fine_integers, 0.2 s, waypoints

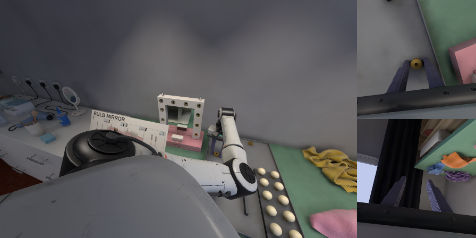R 527 -310 234, 78 -38 -50, 44 90 0, 56. L 506 426 20, 0 0 -100, -55 84 0, 39. Base. Head 65 33. Camera 108 81 567, 35 76 -55, 91 -42 0
52717,-30965,23399,4693,20549,-2762,5574,50578,42551,1967,8974,-30081,-38,3860,0,0,0,11348,5769

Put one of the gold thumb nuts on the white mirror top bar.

52710,-30979,23402,4696,20547,-2762,5574,50588,42555,1969,8976,-30096,-48,0,-2,-3,-3,11327,5768
